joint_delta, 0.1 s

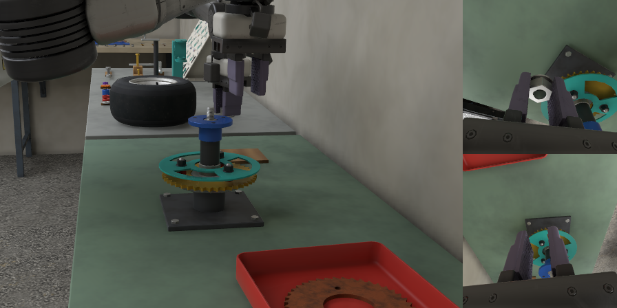R joints 84 58 -71 105 90 -104 -58, 504 -335 271, 0 -1 -100, -97 -23 0, 23. L joints 91 18 -97 97 90 -83 105, 497 9 169, 0 0 -100, 44 -90 0, 25. Torso joints 371. Base. Camera 419 -1238 418, 7 96 -27, 100 -6 3

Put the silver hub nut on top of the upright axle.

L521436526471526472616491 B500500500
